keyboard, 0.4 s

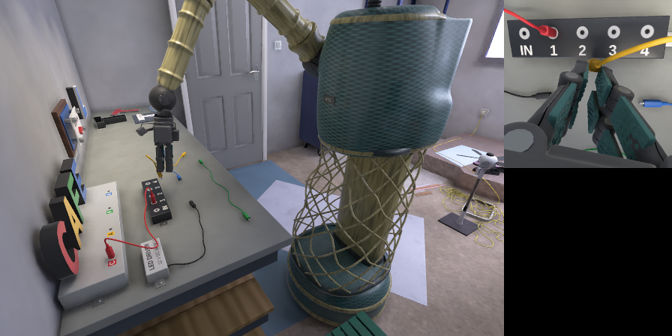R -317 393 784, -9 98 -19, -20 17 97, 12. Base. Camera 516, -1 46 89, 100 2 0

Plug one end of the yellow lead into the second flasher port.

> a24 r7 s32 i5 q9 j12 x12
